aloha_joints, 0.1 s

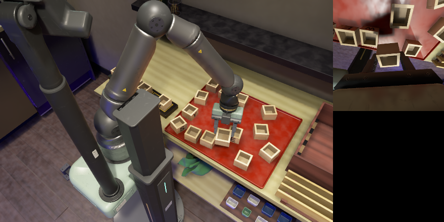R joints 108 29 -26 119 2 41 -64, -256 -299 909, -8 19 -98, -93 -36 1, 57. Torso joints 525. Base. Camera -509 296 1795, 44 -47 -76, -78 -62 -7
[1.877, 0.498, -0.450, 2.068, 0.031, 0.710, -1.109, 0.52, 0.525, 0.000, 0.000, 0.000]

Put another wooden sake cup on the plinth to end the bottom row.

[1.771, 0.439, -0.432, 2.166, -0.017, 0.670, -1.089, 0.47, 0.525, 0.000, 0.000, 0.000]
